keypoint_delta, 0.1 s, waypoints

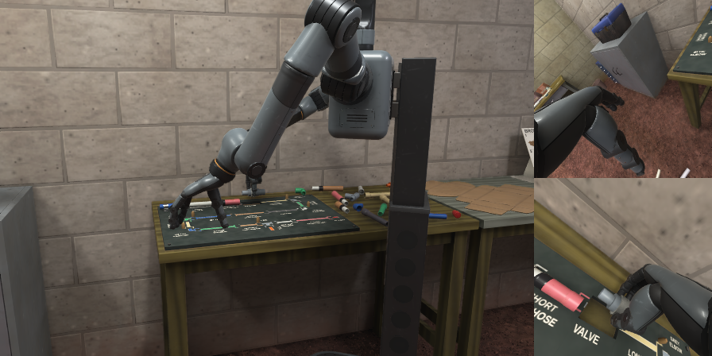R -59 482 1827, 1 100 1, -25 0 97, 31, tips 17 21 124, 25 69 125, 6 68 125, -14 43 56. L -163 362 1067, 0 100 -1, 99 0 -15, 96, tips 17 13 122, 29 -106 123, 6 -107 125, -18 -107 121. Base. Camera 543, 0 23 97, 100 0 0

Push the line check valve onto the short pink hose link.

R500503501494500513503500485t504533489i499483494m500483493r500500500 L500500501501500499501500499 B500500500
